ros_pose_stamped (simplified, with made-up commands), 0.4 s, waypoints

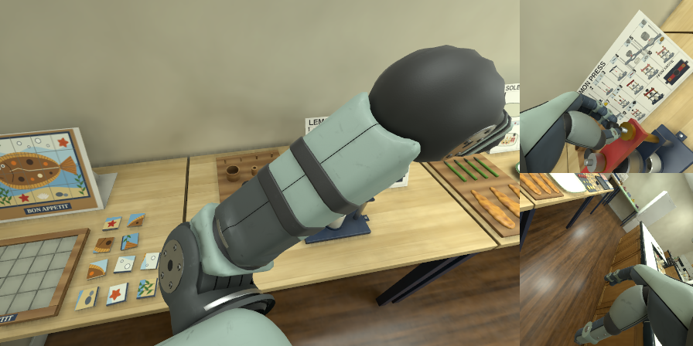R 444 -221 1182, 0 0 -100, 91 -42 0, 81, tips 13 -8 103, 20 86 105, 5 88 106, -9 34 55. L 574 325 1154, 0 0 -100, -26 -96 0, 6, tips 13 -30 104, 20 -49 105, 5 -49 105, -9 -36 47. Base. Head 65 46. Camera 88 72 1552, 29 63 -72, 91 -42 0
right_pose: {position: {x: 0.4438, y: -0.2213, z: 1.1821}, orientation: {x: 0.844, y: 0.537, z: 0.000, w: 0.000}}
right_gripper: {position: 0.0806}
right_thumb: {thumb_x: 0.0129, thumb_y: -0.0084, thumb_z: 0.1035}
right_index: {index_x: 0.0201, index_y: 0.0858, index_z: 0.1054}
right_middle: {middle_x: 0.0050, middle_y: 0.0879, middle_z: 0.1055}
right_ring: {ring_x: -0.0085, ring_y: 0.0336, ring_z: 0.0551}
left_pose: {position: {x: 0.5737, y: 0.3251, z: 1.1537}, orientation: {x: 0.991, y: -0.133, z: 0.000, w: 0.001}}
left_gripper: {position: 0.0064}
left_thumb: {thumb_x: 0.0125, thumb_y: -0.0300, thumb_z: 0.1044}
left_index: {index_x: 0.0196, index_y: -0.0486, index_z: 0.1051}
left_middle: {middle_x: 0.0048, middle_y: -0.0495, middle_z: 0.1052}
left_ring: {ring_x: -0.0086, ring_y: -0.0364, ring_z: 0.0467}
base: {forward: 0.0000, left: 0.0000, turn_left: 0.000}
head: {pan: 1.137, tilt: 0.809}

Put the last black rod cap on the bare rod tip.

right_pose: {position: {x: 0.4440, y: -0.2209, z: 1.1822}, orientation: {x: 0.846, y: 0.533, z: 0.001, w: 0.001}}
right_thumb: {thumb_x: 0.0128, thumb_y: -0.0084, thumb_z: 0.1035}
right_index: {index_x: 0.0201, index_y: 0.0875, index_z: 0.1055}
right_middle: {middle_x: 0.0049, middle_y: 0.0880, middle_z: 0.1055}
right_ring: {ring_x: -0.0085, ring_y: 0.0334, ring_z: 0.0550}
left_pose: {position: {x: 0.5752, y: 0.3225, z: 1.1487}, orientation: {x: 0.990, y: -0.132, z: -0.016, w: -0.037}}
left_gripper: {position: 0.0000}
left_thumb: {thumb_x: 0.0140, thumb_y: -0.0416, thumb_z: 0.1004}
left_index: {index_x: 0.0186, index_y: -0.0451, index_z: 0.1039}
left_middle: {middle_x: 0.0047, middle_y: -0.0439, middle_z: 0.1032}
left_ring: {ring_x: -0.0086, ring_y: -0.0356, ring_z: 0.0471}
base: {forward: 0.0003, left: 0.0000, turn_left: 0.000}
